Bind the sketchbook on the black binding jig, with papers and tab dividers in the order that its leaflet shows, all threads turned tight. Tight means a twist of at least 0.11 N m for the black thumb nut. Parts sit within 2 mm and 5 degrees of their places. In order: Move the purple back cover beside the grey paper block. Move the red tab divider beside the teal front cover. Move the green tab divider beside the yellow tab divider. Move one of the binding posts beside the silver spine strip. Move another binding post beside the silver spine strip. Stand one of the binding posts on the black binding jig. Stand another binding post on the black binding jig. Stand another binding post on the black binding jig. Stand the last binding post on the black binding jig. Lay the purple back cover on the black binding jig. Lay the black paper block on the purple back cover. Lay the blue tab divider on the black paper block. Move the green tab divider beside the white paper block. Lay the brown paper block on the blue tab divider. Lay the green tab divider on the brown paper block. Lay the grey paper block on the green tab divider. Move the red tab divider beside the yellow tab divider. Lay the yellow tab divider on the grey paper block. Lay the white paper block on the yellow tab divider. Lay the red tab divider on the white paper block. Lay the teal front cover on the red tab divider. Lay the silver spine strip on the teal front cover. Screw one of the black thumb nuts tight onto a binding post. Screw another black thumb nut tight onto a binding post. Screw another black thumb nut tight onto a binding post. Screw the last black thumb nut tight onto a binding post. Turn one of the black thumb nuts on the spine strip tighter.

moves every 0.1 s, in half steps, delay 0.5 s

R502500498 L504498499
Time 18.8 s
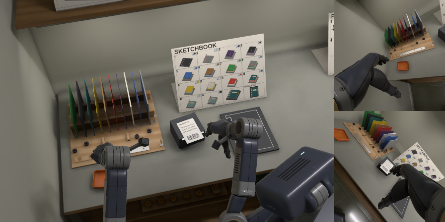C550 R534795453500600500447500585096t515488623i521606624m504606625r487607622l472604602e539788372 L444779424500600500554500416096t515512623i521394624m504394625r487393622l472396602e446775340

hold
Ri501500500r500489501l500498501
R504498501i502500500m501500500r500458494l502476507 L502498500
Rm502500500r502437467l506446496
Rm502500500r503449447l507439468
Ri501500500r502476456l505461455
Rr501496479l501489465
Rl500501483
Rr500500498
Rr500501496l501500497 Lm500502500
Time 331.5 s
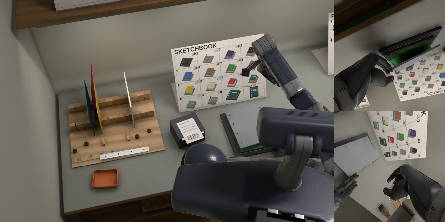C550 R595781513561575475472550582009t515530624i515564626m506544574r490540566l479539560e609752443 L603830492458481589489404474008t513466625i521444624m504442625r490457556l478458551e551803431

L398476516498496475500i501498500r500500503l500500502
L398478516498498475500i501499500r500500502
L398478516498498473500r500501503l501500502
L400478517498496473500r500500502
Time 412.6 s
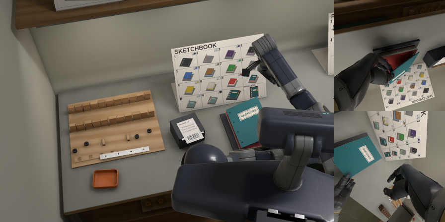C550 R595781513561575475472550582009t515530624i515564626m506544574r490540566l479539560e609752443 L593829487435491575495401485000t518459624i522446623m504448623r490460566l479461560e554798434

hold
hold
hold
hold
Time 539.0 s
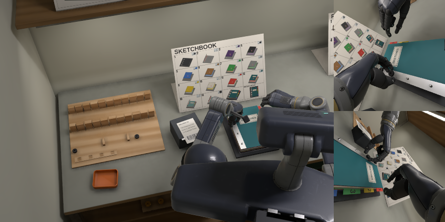C550 R595829523470583547415454525009t515530624i515564626m506544574r490540566l479539560e634801419 L559837511501600499457500410022t515471624i524434626m506435625r490460560l478460554e507814427

L501498496500444502500r500500502
hold
hold
L500500498500500502500
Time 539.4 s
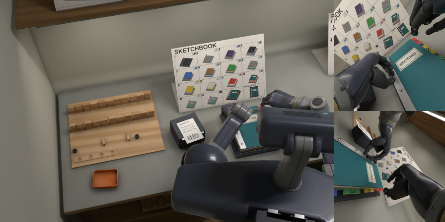C550 R595829523470583547415455525009t515530624i515564626m506544574r490540566l479539560e634801419 L559838511501600500527500404022t515471624i523434626m506435625r490460564l479461559e517813431

hold
hold
L498498498500504500500t500496500i500505500m500504500
L498498498500508500500t500495500i500506500m500505500
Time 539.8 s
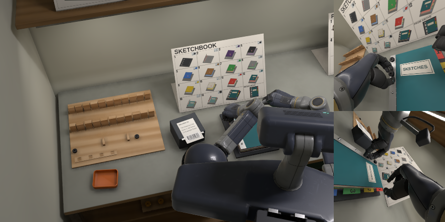C550 R595829523470583547415454525009t515530624i515564626m506544574r490540566l479539560e634801419 L560838511501600501558500418022t515471624i523434626m506435625r490460566l479461559e521810435

L498498498500512500500t500495500i500506500m500505500
L500500498500518500500t501497499i500502499m500501499
L500500498500526500500t501492497i499503498m500502498r500499498l500500499
L498500498500538500500t501488496i499505498m500504498r500500497l501500497
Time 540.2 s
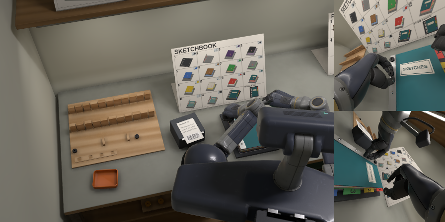C550 R595829523470583547415454525009t515530624i515564626m506544574r490540566l479539560e634801419 L560838511500600500558501418022t515471624i523434626m506435625r490460566l479461559e521810435

L498498498498564500500i499506498m500505498
L498498498498590500500i499507498r500500497
L498498498500600498500r500500497l501500497
L498498498502602498500e453500491
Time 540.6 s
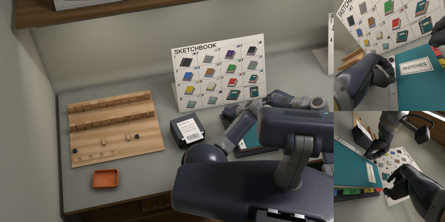C550 R595829523470583547415454525009t515530624i515564626m506544574r490540566l479539560e634801419 L560838511500600500548500412015t515468624i524438626m506439625r490460566l479461559e518811433

L498498498502604498500r500500497
L498498498500604500500t500490497r500499497l500500498
L500498498500602500500
L500498498498602500500
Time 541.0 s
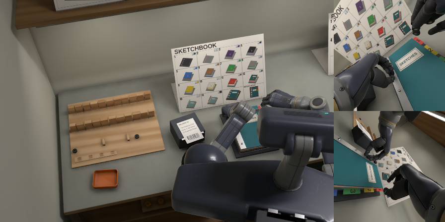C550 R595829523469583547415454525009t515530624i515564626m506544574r490540566l479539560e634801419 L559838511500600499495499400013t516466624i524438625m506440625r490460562l479461556e510815427

L498498498498604500500r499499498l500499499
L500498498498604498500
L500498498498604498500
L500496498500596500500t499490497r500498499l500499499
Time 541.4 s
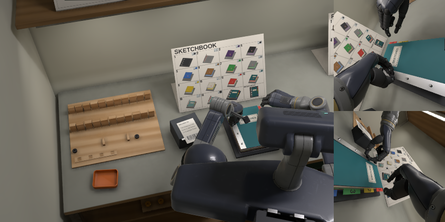C550 R595829523470583547415454525009t515530624i515564626m506544574r490540566l479539560e634801419 L559838511499600500426499432013t516466624i524438625m506440624r490460559l479461553e502810433

L500496498500560500500
hold
Lt499492497i499505498m500503499l500499500
Lt499494499i499504499m500502500
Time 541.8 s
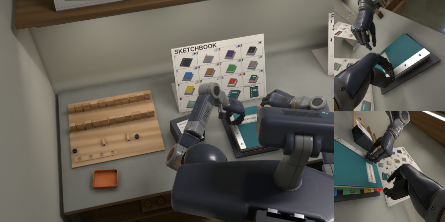C550 R595829523470583547415455525009t515530624i515564626m506544574r490540566l479539560e634801419 L559838511500600500400500503013t516466624i524438625m506440624r490459557l479460552e503797449

Lt499493498
Lt500495499i500503499m500502499
L501498496500494500500t500498499i500501499m500501499
L501498496500480500500t500501500i500499500m500499500
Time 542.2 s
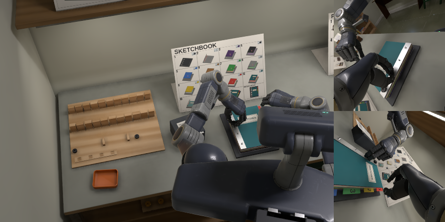C550 R595829523470583547415454525009t515530624i515564626m506544574r490540566l479539560e634801419 L559838511500600500408500539013t515467624i524438625m506440624r490457556l478459551e507790455

L499498496500450500500t500502500i500498500m500498500
L499498496502420500500t500502500i500497500m500498500
L499498496502406500500i500498500
L501498496500404500500i500499500e484556433
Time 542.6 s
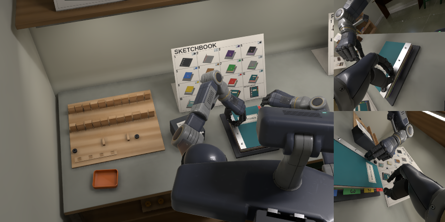C550 R595829523470583547415454525009t515530624i515564626m506544574r490540566l479539560e634801419 L559838511500600500408500538013t514467624i524438625m506439625r490457556l478458551e507791455

L503498496500406500500i500501500
L503498496500406500500i500501500
L503500496500404500500
L503500496500404500500
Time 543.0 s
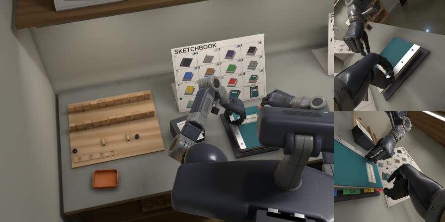C550 R595829523470583547415454525009t515530624i515564626m506544574r490540566l479539560e634801419 L559838511500600500400500494018t514469624i524436625m506437625r490457556l478458551e501803442

L503498496500406500500
L502500498500406500500
L502502498500404502500
L502500498500404502500m500499500r500501501l500501501
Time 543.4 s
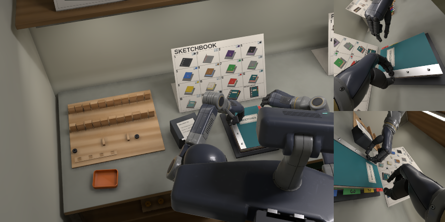C550 R595829523470583547415454525009t515530624i515564626m506544574r490540566l479539560e634801419 L559838511500600500429500429019t514470624i524436625m506436625r490457556l478458551e503812430

L500500498500404502500t500501500i500499500r500502502e549474546
L500500498500414502500r500501504l501503503
L502500498500448502500t501502500m500499500r500501503l501502503
Ll501501505
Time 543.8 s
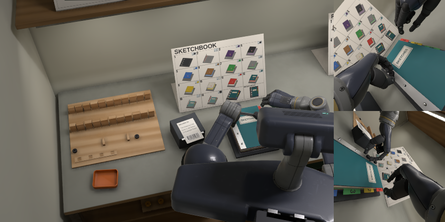C550 R595829523470583547415454525009t515530624i515564626m506544574r490540566l479539560e634801419 L559838511501600500493500400019t514470624i524436625m506436625r490457556l478458551e511814428

Lr500501505
L498498498r500501505l501500503
Lt500496500i500504500m500504500r500501505l500500503
L498498498500504500500r500500503
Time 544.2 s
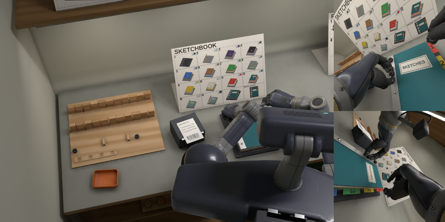C550 R595829523470583547415454525009t515530624i515564626m506544574r490540566l479539560e634801419 L559838511501600501555500417020t514471624i524435625m506435625r490459559l478461553e520810436

L500498498500508500500i500504500m500505500
L500500498500514500500t500497500i500503500
L500500498500520500500i500501499m500501499r500500499
L499498496500526500500t501492498i499503499m500502499r500500497l501500498
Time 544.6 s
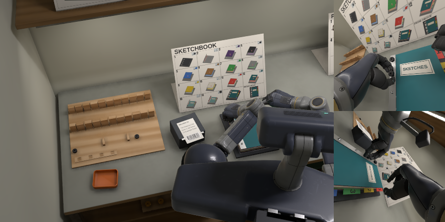C550 R595829523470583547415454525009t515530624i515564626m506544574r490540566l479539560e634801419 L560838511500600500558500418022t515472624i524435625m506435625r490460564l479461558e521810436

L499500496500540500500t501488496i499505498m500504498
L498500498500568500500r500500497l501499497
L498500498500590500500t499494498r500500497
L498498498500600500500t499494498r500500497l501500497e451508480
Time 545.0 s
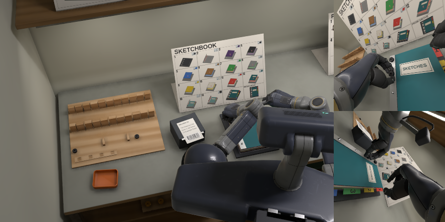C550 R595829523470583547415454525009t515530624i515564626m506544574r490540566l479539560e634801419 L560838511500600500551500414015t515469624i524439625m506439625r490460566l478461560e519811435

L498498498500604500500t499492498i499506499m500505499r500500497l500500498
L498500500500604498500t499490497i499507498m500505498r500500497l500500498
L498500498500602498500l500500498
L498498498500602500500t499489497i499506498m500505498r500499497l500499498
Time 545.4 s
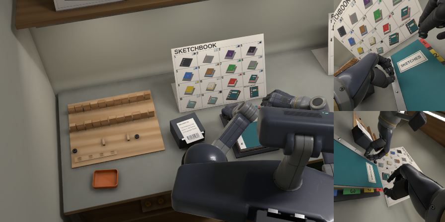C550 R595829523469583547415454525009t515530624i515564626m506544574r490540566l479539560e634801419 L559838511500600500513500401013t516466624i524438625m506439625r490460563l479460557e511814428

L498498498498604500500l500499498
L498498500498604500500t500489497l500499498
L500498500498604500500
L500498498498604500500r499499499l500499499
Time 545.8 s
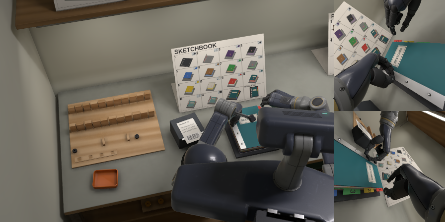C550 R595829523470583547415454525009t515530624i515564626m506544574r490540566l479539560e634801419 L559838511500600500439500420013t516467624i524439625m506440625r490460559l479460554e502812430

L500498498498592498500
L501496496500554498500
L501496496500518500500r500498499
Lt500491497i499505499m500505498
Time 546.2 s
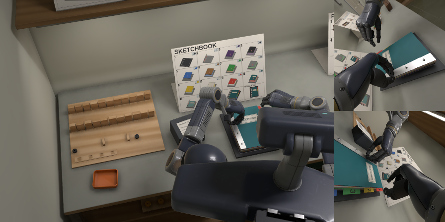C550 R595829523470583547415455525009t515530624i515564626m506544574r490540566l479539560e634801419 L559838511499600500401499486012t515467624i524439625m506440625r490459557l478459552e501800445

Lt500493498i499504499m500504499
Lt500495499i499503499m500503499
L500498498500494500500t500498500i500501500m500501500r500501500
L498498498500480500500t500501500i500499500m500499500
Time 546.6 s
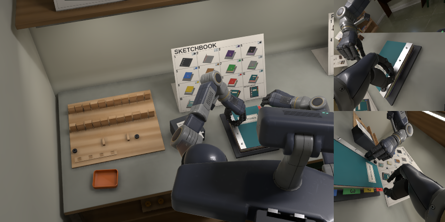C550 R595829523470583547415454525009t515530624i515564626m506544574r490540566l479539560e634801419 L559838511500600500408500539012t515467624i524439625m506440625r490458556l478458551e506791455

L499498496500448500500t500502500i500498500m500498500
L499498496500420500500t500503499i500497499m500497499e463558441
L499498496500408500500t500502500
L501498496500406500500i500498500
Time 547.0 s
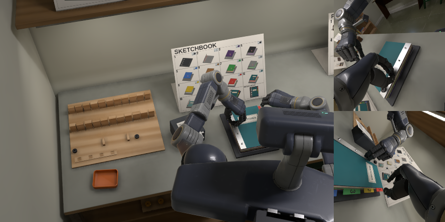C550 R595829523470583547415455525009t515530624i515564626m506544574r490540566l479539560e634801419 L559838511500600500408500538014t515468624i524439625m506439625r490457555l478458551e506791455

L503498496500404500500
L503498496500404500500i500500501
L503500496500406500500i500501500
L503500496500406500500m500499501r500500503l500501501
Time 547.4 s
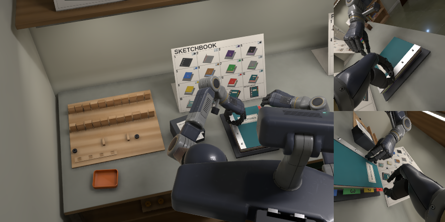C550 R595829523470583547415454525009t515530624i515564626m506544574r490540566l479539560e634801419 L559838511500600500400500494019t515470624i524436625m506436625r490458556l478458551e500802443

L502500498500404502500i500499500r500501503l501502505
L502500498500404502500i500499500
L502500498500404502500t500501500r500500502
L503500496500404502500r500500502l500501503e543484535
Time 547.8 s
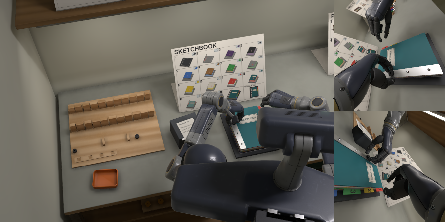C550 R595829523470583547415454525009t515530624i515564626m506544574r490540566l479539560e634801419 L559837511500600500429500429021t515471624i524435625m506436625r490458556l478458551e502812430

L502502498500406502500
L500502498500414502500r500500502l500501502
L502500498500448502500r500500502l501500502
hold
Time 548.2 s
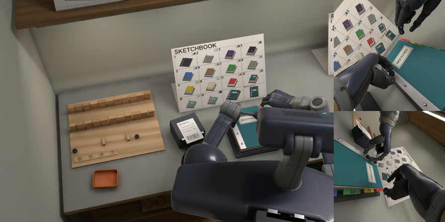C550 R595829523470583547415454525009t515530624i515564626m506544574r490540566l479539560e634801419 L559837511501600500494500400021t515471624i524435625m506435626r490459559l479460555e511814429

L498498498r500500502
Lr500500502l500500501
hold
Lr500500502
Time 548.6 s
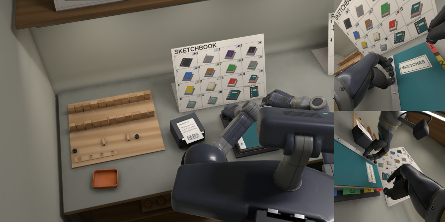C550 R595829523470583547415454525009t515530624i515564626m506544574r490540566l479539560e634801419 L560838511501600501555500417022t515472624i524435625m506435626r490459561l478461558e520810436

L500500498
Lr500501501
Lr500501501
hold
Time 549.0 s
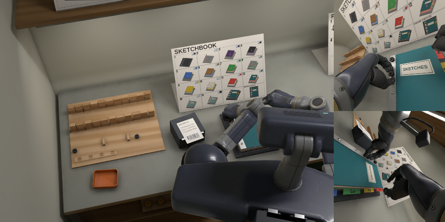C550 R595829523470583547415454525009t515530624i515564626m506544574r490540566l479539560e634801419 L559838511500600500558500418022t515472624i524435625m506435626r490459564l479461560e520810436

hold
L500500498500502500500t500495500i500504500m500506500
L500500498500508500500
L498498498500514500500t500495500i500504500
L498498498500518500500t500499499i499500500m500501499
L500498498500524500500t501495498i499502499m500503498r500500498l500500499
L500498498500538500500t501490497i499504499m500505498r500500497l501500497
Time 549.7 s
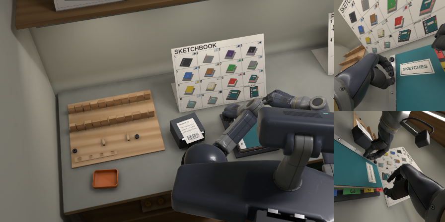C550 R595829523470583547415454525009t515530624i515564626m506544574r490540566l479539560e634801419 L560838511500600500557500418021t515471624i524436625m506436626r490460566l479461560e520810436

L498498498500564500500m500505498
L498498498500588500500t499493498r500500497l501499497e450516468
L498498498500600500500r500500497l501500497
L498498498500604498500t499492498i499505498
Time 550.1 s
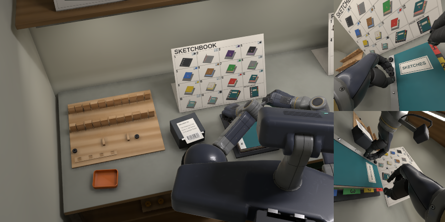C550 R595829523470583547415454525009t515530624i515564626m506544574r490540566l479539560e634801419 L560838511500600500545500411015t515468624i523438625m506439625r490460566l479461560e517811434

L498498498500604498500t499490497m499505498r500500497l500500498
L498498498500602500500t499489497i499506498l500500498
L498498498500602500500r500499497
L498498498500604498500l500499498
